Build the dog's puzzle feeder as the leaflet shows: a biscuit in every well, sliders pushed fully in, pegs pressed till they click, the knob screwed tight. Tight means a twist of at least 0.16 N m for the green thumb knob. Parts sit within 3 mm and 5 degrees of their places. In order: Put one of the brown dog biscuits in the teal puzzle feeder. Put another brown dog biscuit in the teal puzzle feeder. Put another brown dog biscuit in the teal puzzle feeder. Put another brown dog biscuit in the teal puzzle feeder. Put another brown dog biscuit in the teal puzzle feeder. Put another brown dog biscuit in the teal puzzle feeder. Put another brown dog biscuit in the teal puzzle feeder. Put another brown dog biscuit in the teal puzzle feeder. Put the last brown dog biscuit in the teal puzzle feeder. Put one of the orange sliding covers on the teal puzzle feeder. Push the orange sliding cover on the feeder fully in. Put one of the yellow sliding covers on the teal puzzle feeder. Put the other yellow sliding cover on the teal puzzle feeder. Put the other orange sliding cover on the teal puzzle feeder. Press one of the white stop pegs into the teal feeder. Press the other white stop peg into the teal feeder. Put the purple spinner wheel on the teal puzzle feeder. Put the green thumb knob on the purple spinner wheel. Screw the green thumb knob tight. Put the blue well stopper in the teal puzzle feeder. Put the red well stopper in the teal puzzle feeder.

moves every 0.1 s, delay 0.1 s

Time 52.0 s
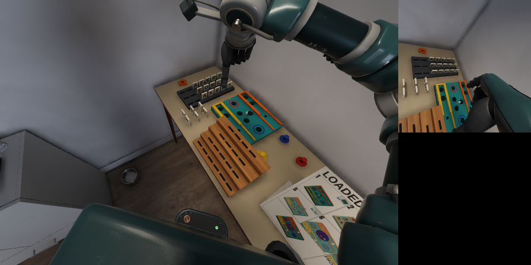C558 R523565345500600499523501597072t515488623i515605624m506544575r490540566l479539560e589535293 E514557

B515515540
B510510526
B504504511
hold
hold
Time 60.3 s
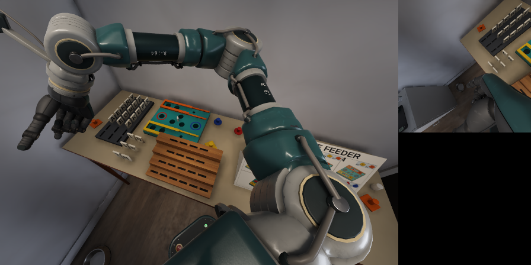C555 R419564289458547422461568562072t515488623i515605624m506544575r490540566l479539560e525542338 E466554

R489465488444522499500e514510502
R489463499441523497500e516512502
R489464511438524494500e516513501
R490465524435524492500
R491471536432524491500e516514501
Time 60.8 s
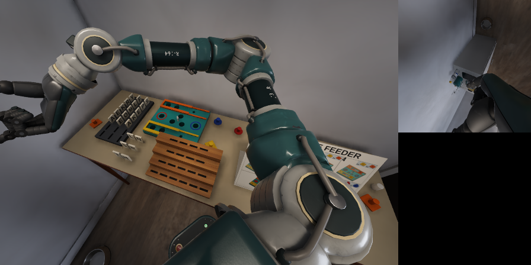C555 R411540288422465449478593471072t515488623i515605624m506544575r490540566l479539560e532546339 E466554

R494480547430524490500
R497491556428524490500
R501504562427524491500
R505516565427524492500
R511529564427524493500
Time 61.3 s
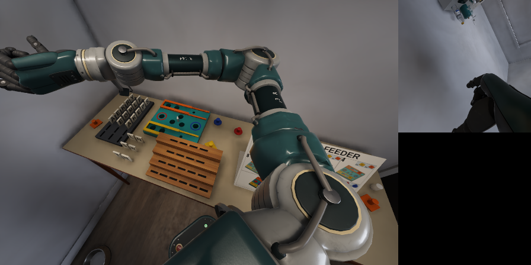C555 R408536321412477541457505410072t515488623i515605624m506544575r490540566l479539560e540552339 E466554

R518541561428526495500e518510498
R524551555430528496500e516509497
R530557547432531497500e515509497
R536562538436533498500e517506497
R542566528440535498500e515508496
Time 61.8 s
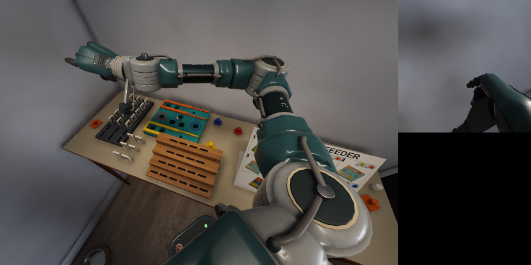C555 R419561350439553559426435482072t515488623i515605624m506544575r490540566l479539560e549557337 E466554

R551561524448538498500e519507495
R564555525459540497500e525504493
R573547526469542496500e531504491
R577540522475542496500e530502490
R575535514479540496500e529501489
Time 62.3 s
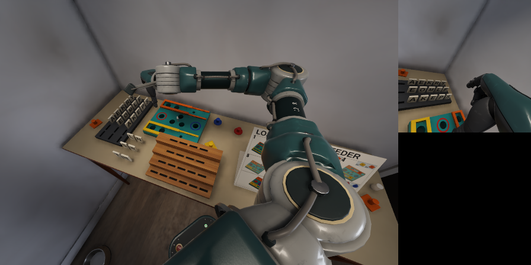C555 R455596365473594520458469585072t515488623i515605624m506544575r490540566l479539560e561561334 E466554

R572530507483538496500e526500489
R568525502486536496500
R564521497488533495500
R559515495491530494500
R553511493493527494500
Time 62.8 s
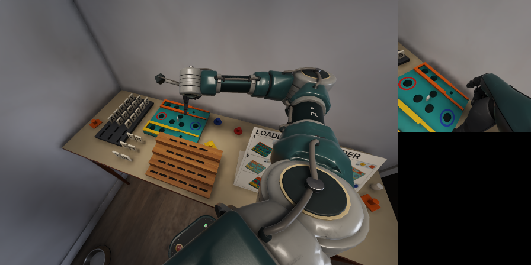C555 R493611368488599505521497598072t515488623i515605624m506544575r490540566l479539560e575560328 E466554

R546508491495524495500
R538506491497520495500
R531504492497516495500
R524502493498512496500
R517501494499509497500
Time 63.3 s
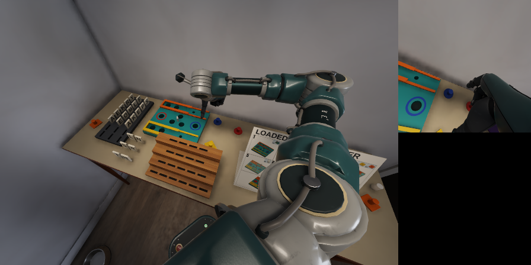C555 R513614364497600501554501584072t515488623i515605624m506544575r490540566l479539560e582560324 E465554

R510500495499505498500
R504499498500502499500
R501499499
hold
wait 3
R499499497
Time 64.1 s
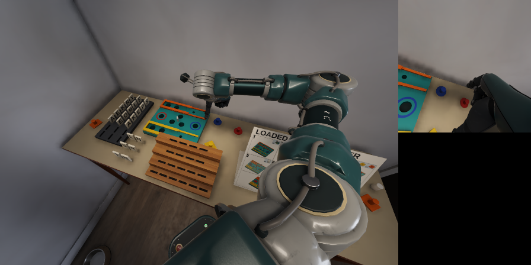C555 R519615363500600500561500579072t515488623i515605624m506544575r490540566l479539560e584560323 E466554

hold
hold
hold
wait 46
R506504502500503500500t500503501i500491502
R514509505500506500500t500508502i500486502
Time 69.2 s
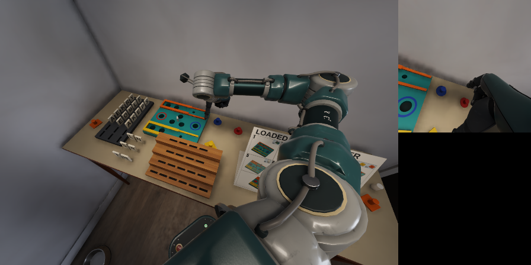C555 R519615362500600500561500579072t515488623i515605624m506544575r490540566l479539560e584560323 E466554

R528512503500511500500t500511501i500484501
R541513499500515500500t500512500i500488500
R550510494500517500500t500510500i500489500
R552505489500517500500t500511500i500488500
R549502486500518500500t500512500i500488500
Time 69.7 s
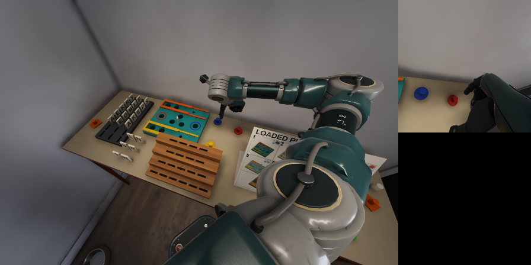C555 R539621363500600500579500561045t515504625i515583626m506544575r490540566l479539560e592558316 E466554

R547501485500518499500t500511500i500495500
R545501485500518499500t500510500i500496500
R544501485500519500500t500501500i500496500
R544502484500519500500t501511498i502483496m500500498r500500498l500501498
R545504483500519500500t500502500i500499500m500499500r500500501l500501500e515488477
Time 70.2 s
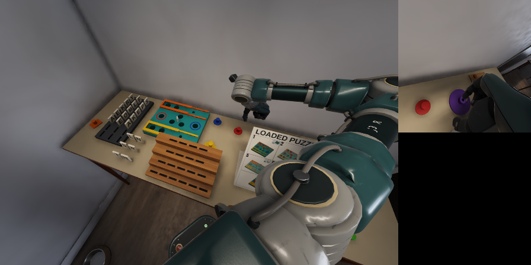C555 R564622356500600500595500530026t515517625i515572626m506544574r490540566l479539560e604550303 E466554

R547507483500518499500t500502500i500501500m500500501r500500501e514489476
R549510482499517499500t499499501i499508502m500500501r500500501l500500501e513489476
R549513481498517500500
R547515482499518500500
R542517483499518500500t500501500
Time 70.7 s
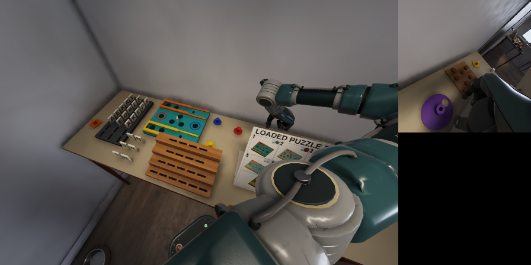C555 R590628347500600499600500497022t515521625i515572626m506544575r490540566l478539560e610543291 E466554

R538518484499518500500
R537518485499518500500
R534518486499516500500
R526515488499512500500
R518511492499508500500
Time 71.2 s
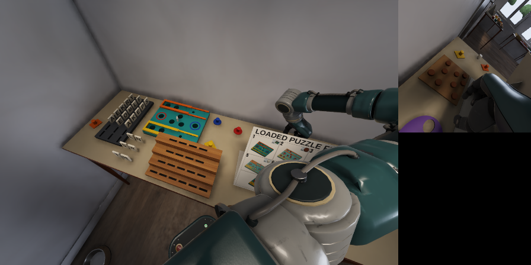C555 R610638339499600497594500465021t515521625i515572626m506544575r490540566l478539560e612540287 E466554

R509505495
hold
R499499499
hold
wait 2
R499500500
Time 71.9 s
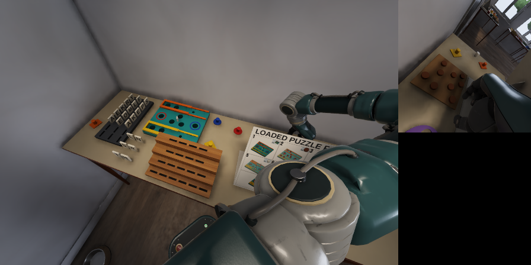C555 R614640338499600496592500461021t515521625i515572626m506544575r490540566l478539560e612540287 E466554

R498500500
hold
hold
hold
R503503497498501501500
R506508494497501502500
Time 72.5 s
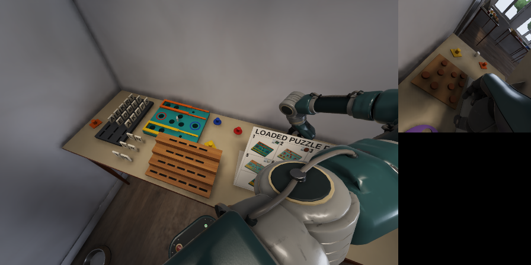C555 R614640338499600496592500461021t515521625i515572626m506544575r490540566l478539560e612541288 E465554

R510514490496503502500
R513517487496506502500
R517516484496506502500
R518514484496504502500
R513512488496502502500
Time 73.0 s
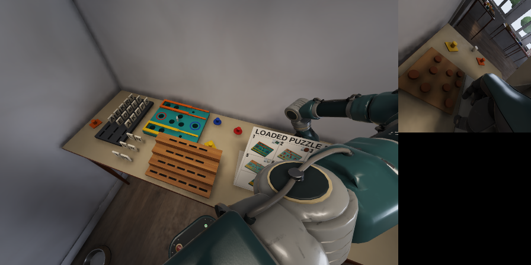C555 R621649331494599488589500454021t515521625i515572626m506544575r490540566l478539560e611542290 E466554

R507509493497501502500
R502505497
hold
hold
hold
R500506501
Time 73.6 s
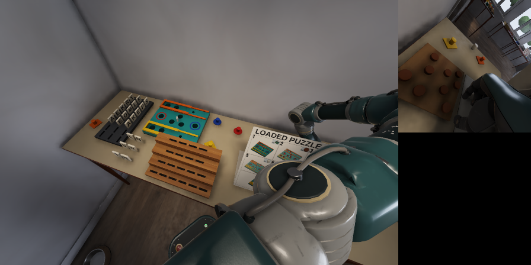C555 R624652329491598485588500453021t515521625i515572626m506544575r490540566l478539560e610543291 E466554

R500513502499500499500
R500518503
R500520503500499500500
R500517502
R500512500
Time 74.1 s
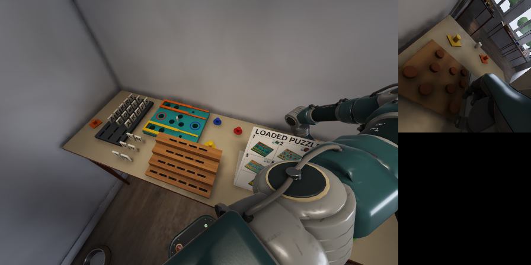C555 R624659330492598484588500453021t515521625i515572626m506544575r490540566l478539560e607547297 E466554

R500506499
R499502499
hold
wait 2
R500500499
R500501499
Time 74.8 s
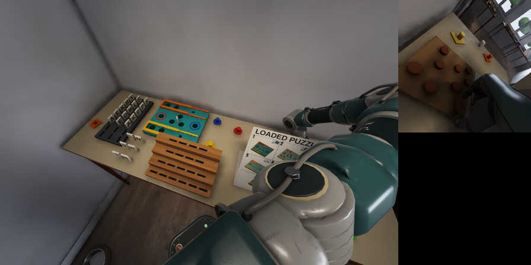C555 R624663330492598484588500453021t515521625i515572626m506544575r490540566l478539560e606549299 E466554

R499502499
R499503499
R499503499
R499502499
R499502499
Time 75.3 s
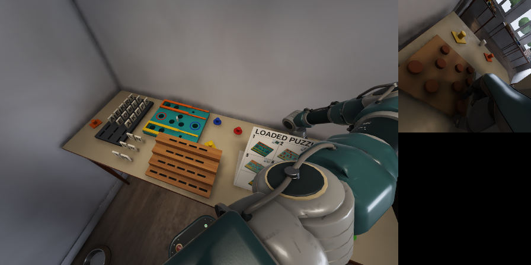C555 R625665330492598484588500453021t515521625i515572626m506544575r490540566l478539560e606550300 E466554

R499499499
hold
hold
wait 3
R499500500
R499500501501501500500t500504500i500496500
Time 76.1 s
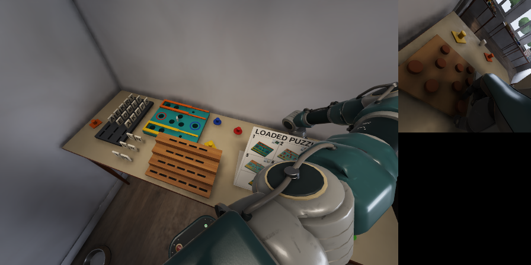C555 R625665330492598484588500453021t515521625i515572626m506544575r490540566l478539560e606550300 E466554

Rt500506500i500494500
Rt500506500i500493500
Rt500505500i500493500
R499500499t500505500i501492500
Rt500505499i501492499
